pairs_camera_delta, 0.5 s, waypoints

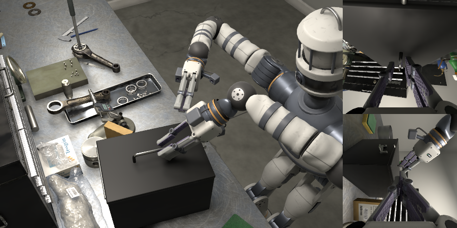R 32 -22 996, -24 77 -58, -2 -61 -80, 0. L -13 84 890, -77 54 34, 28 76 -59, 27. Camera 929, 0 -67 -74

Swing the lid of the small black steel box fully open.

R: position x=+0 y=+0 z=+0 rotation rx=+0.5 ry=+0.8 rz=+0.2 grip=+1 | L: position x=+0 y=+0 z=+0 rotation rx=+0.0 ry=+0.3 rz=+0.4 grip=-27
